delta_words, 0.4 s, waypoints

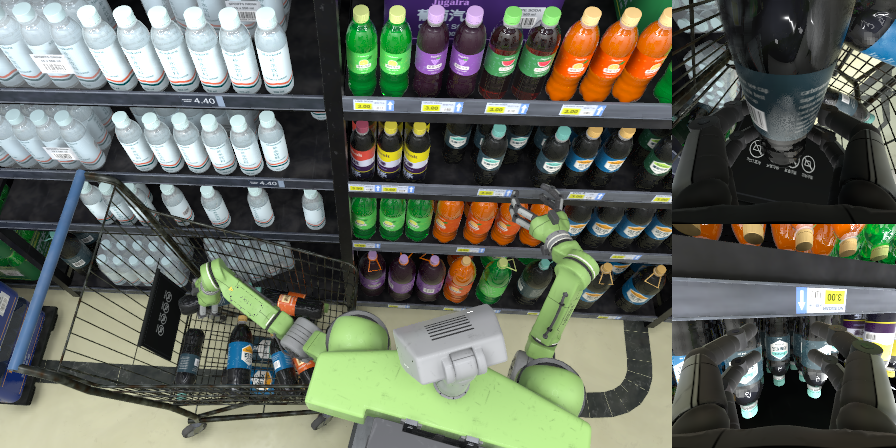R 433 1327 766, -22 25 94, -97 0 -23, 60, tips 18 -38 146, 18 38 146, -18 37 147, -18 -37 146. L -515 1725 644, -39 92 3, 26 14 -95, 52, tips 18 34 146, 18 -35 146, -18 -37 146, -18 36 146. Base. Camera 2432, -5 88 47, 100 5 0

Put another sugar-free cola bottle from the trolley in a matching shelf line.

R right 0 close 1t500500500i500500500m500501500r500500500 L right 3 up 14 tipright 1 close 14t500465487i500550477m500551478r500449477 B500500500
